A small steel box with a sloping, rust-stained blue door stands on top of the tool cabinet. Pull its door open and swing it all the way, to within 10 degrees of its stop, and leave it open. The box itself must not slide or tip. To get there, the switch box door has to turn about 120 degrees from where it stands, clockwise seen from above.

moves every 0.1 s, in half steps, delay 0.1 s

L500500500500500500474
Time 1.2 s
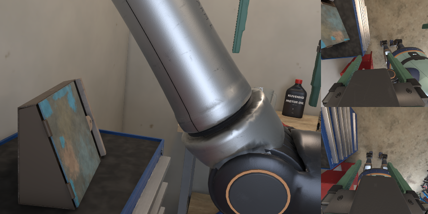C514 R587532405500600501598500482080e648486372 L523512398499600500598501482080e488479342

L491508511501500504500
L481520530503500511500e491508525
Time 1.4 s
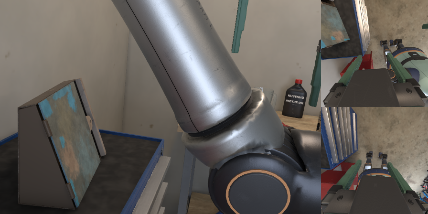C514 R587532405500600501598500482080e648486372 L522512399499600500598501482073e488479342

L469534551504500518500e483518548
L456548569505498525500e487518555
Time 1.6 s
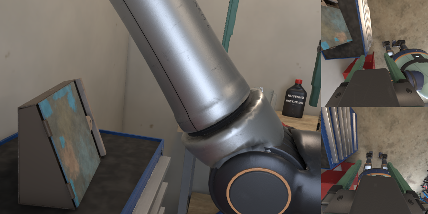C514 R587532405500600501598500482080e648486372 L520515402494600501598506482055e487480344

L449554579508498528500
L447554580510498530500
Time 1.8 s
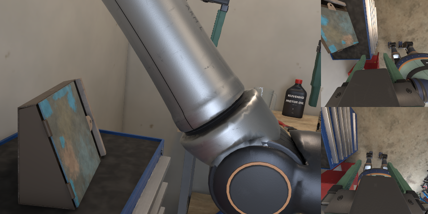C514 R587532405500600501598500482080e648486372 L515521410484599503597516483054e486482350

L449552579508498531500e505508548
L449552579507500530500e502514554
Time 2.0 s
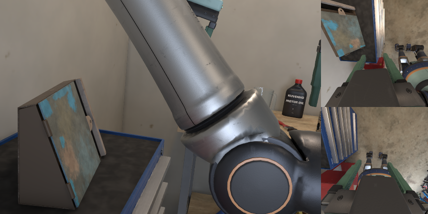C514 R587532405500600501598500482080e648486372 L509526419473596506595528484054e487482355

L446554579508500528500
L447554577510500530500e507518550
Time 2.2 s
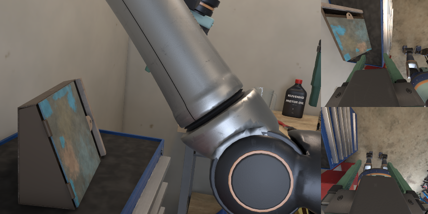C514 R587532405500600501598500482080e648486372 L503532427463593508591538485054e487484361

L447554577511500531500e507522555
L447554577510500530500e511522554
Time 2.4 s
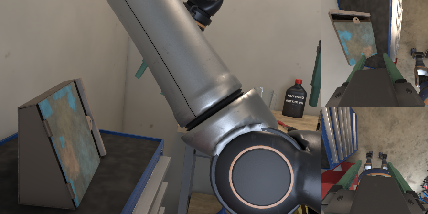C514 R587532405500600501598500482080e648486372 L498538436453587511586548486054e488486366

L446552576510500530500e510530555
L446552573510500530500e508534557
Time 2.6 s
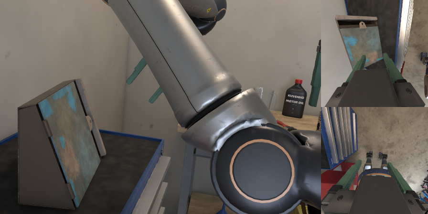C514 R587532405500600501598500482080e648486372 L492544444443581514581558488054e489488372

L446552573510502530500e508540557
L446552573510502533500e512542555
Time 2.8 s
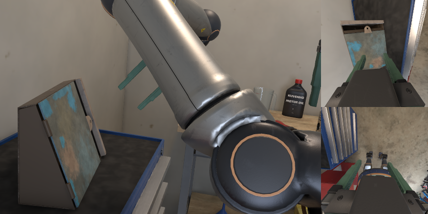C514 R587532405500600501598500482080e648486372 L486550452435574516574567490054e490492379

L444554572510502533500e512550555
L446552570511504531500e517548554
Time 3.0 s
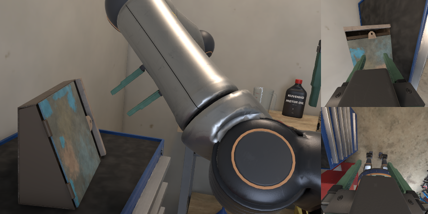C514 R587532405500600501598500482080e648486372 L480556459427565519565575491054e491497385

L446552568511504531500e525546551
L449548562511504531500
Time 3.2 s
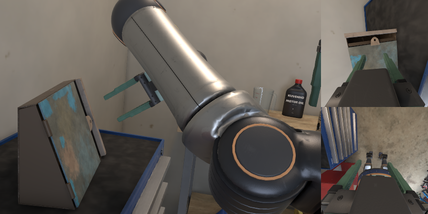C514 R587532405500600501598500482080e648486372 L474562467420556522556583493054e493502391

L459540549511504526500
L471528537507504518500
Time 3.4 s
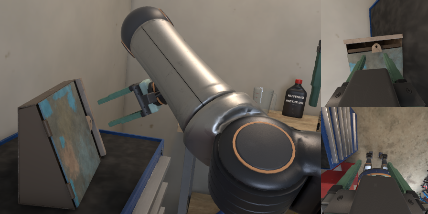C514 R587532405500600501598500482080e648486372 L469568473415546524546588496054e497507397

L483514523506502511500
L491506508
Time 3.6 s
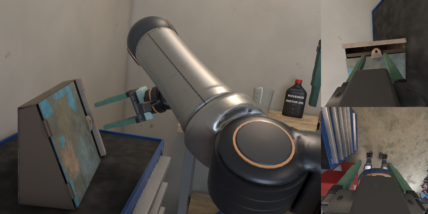C514 R587532405500600501598500482080e648486372 L466570476412540526541591497054e499511400

hold
hold
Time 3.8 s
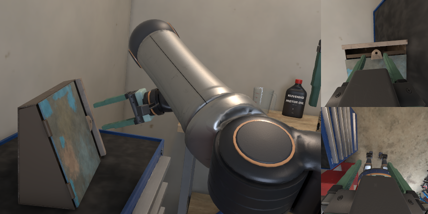C514 R587532405500600501598500482080e648486372 L465571477412539527540592498054e500512401

L499500501
L489512506
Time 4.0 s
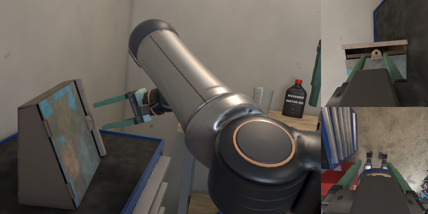C514 R587532405500600501598500482080e648486372 L465571477412539527540592498054e500512401

L479522510499502499500
L472522511
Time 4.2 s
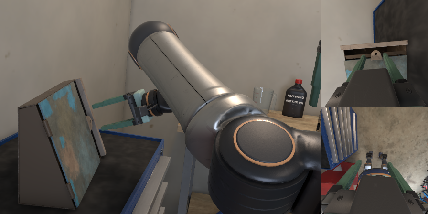C514 R587532405500600501598500482080e648486372 L464572477412539527540591498054e500513401

L473516510
L479510507
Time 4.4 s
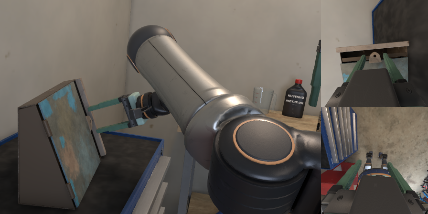C514 R587532405500600501598500482080e648486372 L461574479412540527541591497054e499514401

L484506504
L493504501
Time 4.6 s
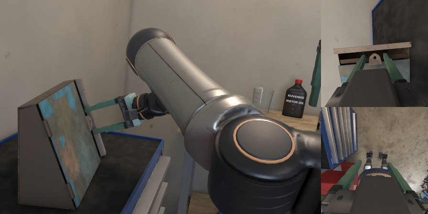C514 R587532405500600501598500482080e648486372 L459575479412540527541591497054e499516402

hold
hold
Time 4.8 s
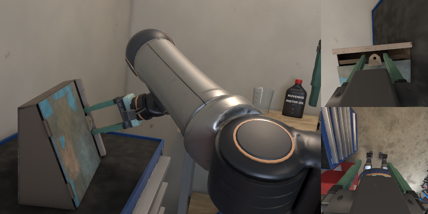C514 R587532405500600501598500482080e648486372 L458576479413540527541591497054e499516402

L500500500500500500497
L500500500500500500497
L500500500500500500497
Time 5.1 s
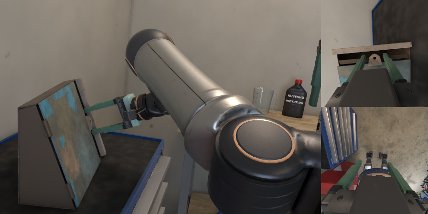C514 R587532405500600501598500482080e648486372 L458576479413540527541591497051e499516402

hold
L500500500500500500497
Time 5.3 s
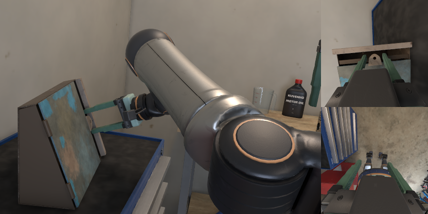C514 R587532405500600501598500482080e648486372 L458576479413540527541591497048e499516402

hold
L500500500500500500497
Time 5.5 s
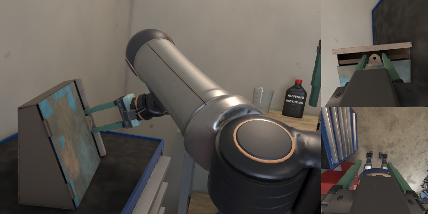C514 R587532405500600501598500482080e648486372 L458576479413540527541591497045e499516402

hold
L500500500500500500497
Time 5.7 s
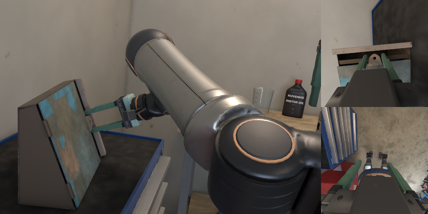C514 R587532405500600501598500482080e648486372 L458576479413540527541591497042e499516402

hold
L500500500500500500497
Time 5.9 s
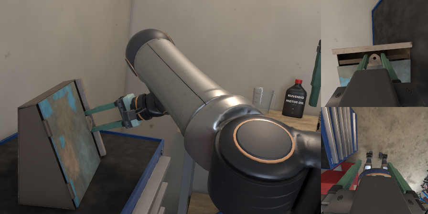C514 R587532405500600501598500482080e648486372 L458576479413540527541591497039e499516402

hold
L500500500500500500497
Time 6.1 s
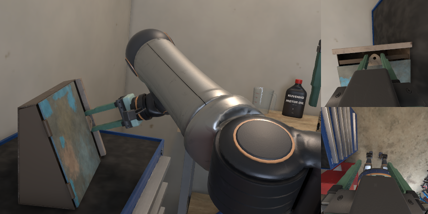C514 R587532405500600501598500482080e648486372 L458576479412540527541591497037e499516402

hold
hold
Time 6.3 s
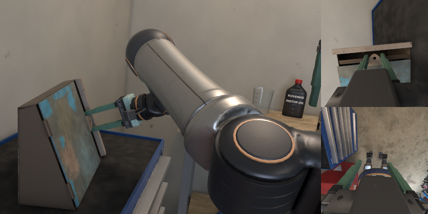C514 R587532405500600501598500482080e648486372 L458576479412540527541591497037e499516402

L500500500500500500497
L508496500500500500497
L524490499501502501497
L545482495501504501500
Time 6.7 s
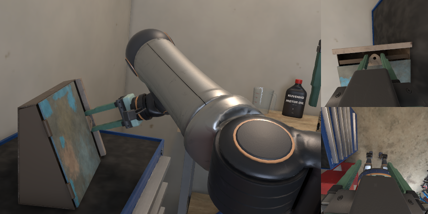C514 R587532405500600501598500482080e648486372 L458576479412540527541591497037e499516402

L562476492503504500500e507480496
L568474486503504500500e503482494
